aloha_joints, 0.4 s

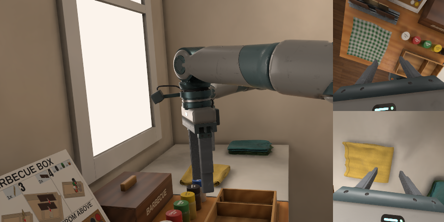R joints 99 63 -104 105 93 -83 54, 565 -407 870, 0 1 -100, -22 -98 -1, 80. L joints 111 55 -100 104 -77 95 64, 575 348 1001, -1 1 -100, 27 -96 -1, 80. Torso joints 622. Base. Camera 543 1076 1258, 14 -98 -13, -99 -13 -8
[1.935, 0.966, -1.742, 1.813, -1.344, 1.657, 1.110, 0.62, 1.735, 1.103, -1.810, 1.841, 1.626, -1.457, 0.943, 0.63, 0.622, 0.000, 0.000, 0.000]

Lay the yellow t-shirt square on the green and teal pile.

[1.936, 0.966, -1.742, 1.813, -1.344, 1.658, 1.110, 0.62, 1.710, 1.101, -1.816, 1.836, 1.610, -1.434, 0.941, 0.53, 0.622, 0.000, 0.000, 0.000]
